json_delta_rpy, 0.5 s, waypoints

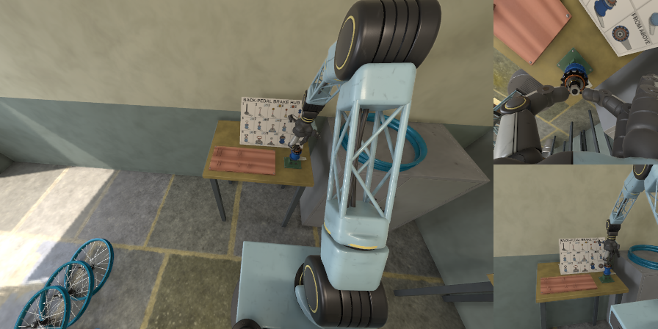R 714 -14 144, 0 0 -100, 68 -74 0, 21, tips 0 -24 158, 30 118 163, 0 21 160, -30 125 157. Camera 14 209 867, 61 5 -79, 8 -100 0

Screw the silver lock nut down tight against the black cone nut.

{"arm": {"position": {"x": -0.1, "y": -0.1, "z": -0.8}, "rotation": {"roll": -0.2, "pitch": 0.0, "yaw": 58.4}, "thumb": {"thumb_x": 0.0, "thumb_y": -0.4, "thumb_z": 0.1}, "index": {"index_x": 0.0, "index_y": 3.6, "index_z": -3.5}, "middle": {"middle_x": 0.0, "middle_y": 0.3, "middle_z": 0.1}, "ring": {"ring_x": 0.0, "ring_y": 0.1, "ring_z": -0.1}}}
